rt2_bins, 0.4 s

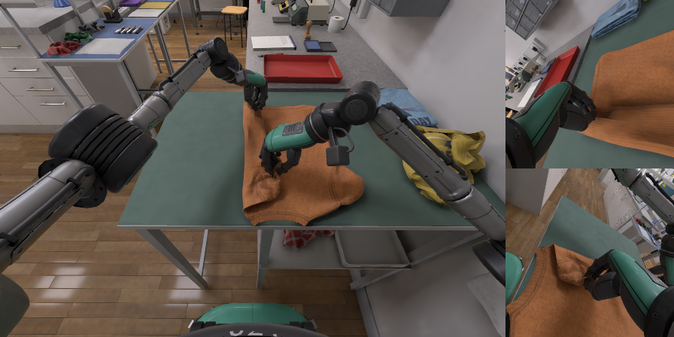R 421 -58 943, 0 2 -100, 32 95 2, 0, tips 16 43 122, 20 59 125, 4 56 124, -12 54 122, -28 55 109. L 693 -13 931, 6 -8 -100, -56 82 -10, 0, tips 17 -44 122, 21 -57 125, 4 -54 123, -12 -51 122, -28 -54 109. Base. Head 0 45. Camera 124 0 1314, 63 0 -78, 0 -100 0

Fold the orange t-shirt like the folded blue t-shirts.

0 128 126 121 128 128 128 255 128 128 128 128 128 128 128 128 128 128 128 128 128 128 128 128 123 124 128 128 128 255 128 128 128 128 128 128 128 128 128 128 128 128 128 128 128 128 128 128 128 128
